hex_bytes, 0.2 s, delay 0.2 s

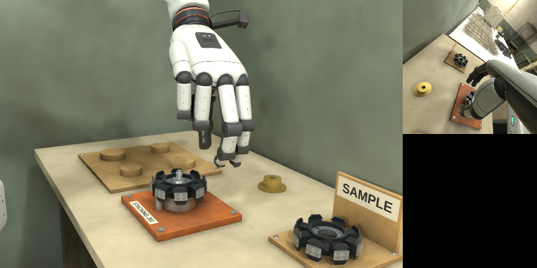R 28 190 644, -3 100 -2, 36 -1 -93, 73, tips 22 19 177, 34 113 178, 9 113 178, -14 57 94, -30 56 85. Camera 290, 1 26 97, 100 -2 0

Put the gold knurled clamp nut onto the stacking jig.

9CB7DC83D810805659AAD8018438008007EC8018007EB800800800800800800800
